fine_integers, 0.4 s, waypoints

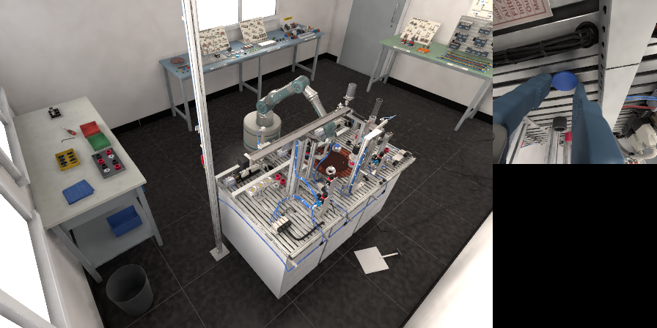R 598 252 820, 2 41 -91, -89 42 17, 39. Base. Camera 1568 -1380 2240, -58 45 -68, 61 79 0
59780,25246,82045,-14894,24389,5038,3884,0,0,0

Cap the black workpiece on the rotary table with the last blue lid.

58310,24290,87870,-14326,24647,4924,2435,10,-22,0
